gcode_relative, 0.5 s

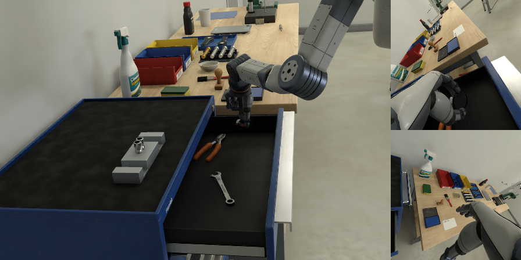R 483 32 434, 0 0 -100, 100 0 0, 96, tips 15 -12 123, 21 106 124, 4 106 125, -13 107 122, -28 104 102. L 419 232 76, 1 -1 -100, -85 52 -1, 35, tips 15 -18 124, 24 -68 125, 7 -68 125, -9 -40 60, -21 -39 54. Camera -626 1042 625, 79 -47 -40, -55 -83 -10

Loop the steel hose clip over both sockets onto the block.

T2 G91 G1 X-6.8 Y36.5 Z60.8 A0.0 B0.1 C19.9 S20.5
T2 M100 (thumb) 0.3 -2.1 0.5
T2 M100 (ring) -0.3 -1.3 -2.2
T2 M100 (little) -0.8 -1.6 -2.2
